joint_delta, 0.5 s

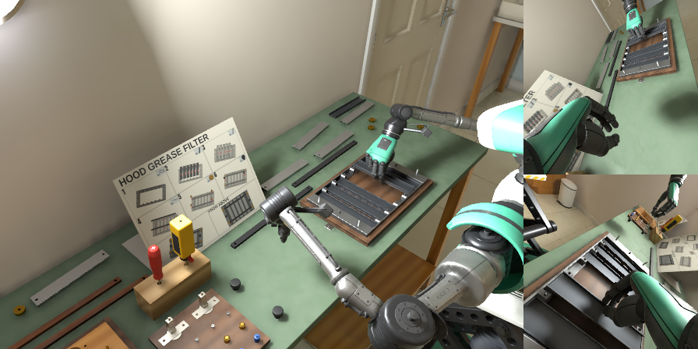R joints 77 47 -62 99 101 -78 -48, 490 -104 44, 1 -3 -100, -8 100 -3, 0, tips 15 40 124, 24 54 125, 7 52 126, -10 43 56, -22 42 51. L joints 88 88 -62 97 116 -77 -42, 471 405 155, 0 0 -100, -63 78 0, 8, tips 15 -35 124, 24 -58 125, 6 -59 125, -10 -40 66, -22 -39 59. Torso joints 195. Base. Camera -43 1034 991, 54 -57 -62, -72 -69 1

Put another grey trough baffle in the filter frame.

R487502496501492511492500t501510497i499496498m499495497r500500500l500500500 L500500500500500500500499t500500500i501500500m500500500r500500500l500500500
